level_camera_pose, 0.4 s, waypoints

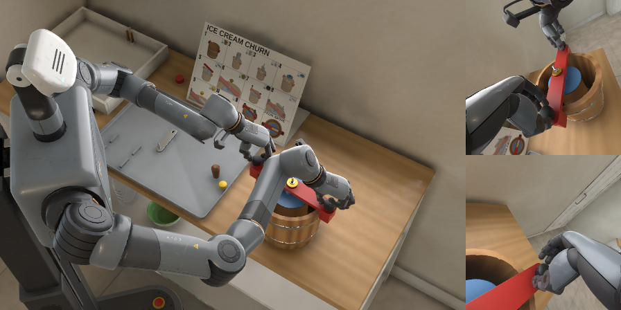R 245 1340 859, -1 100 0, 99 1 -11, 35, tips 17 21 124, 26 72 125, 6 73 125, -13 40 67. L 41 1332 1007, 1 100 0, -100 1 1, 22, tips 16 -28 123, 25 -67 125, 6 -66 124, -14 -43 56. Base. Camera 1572, -2 79 61, 100 2 0
R561835465499600500599501489035t500500500i500500500m500500500r500500500 L510833502501600500400501501022t500500500i500500500m500500500r500500500 B500500500

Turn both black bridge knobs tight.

R561835464500600500575500566035t499500499m500500499 L510834501500600501400500501007t499471489i499518494m500515495
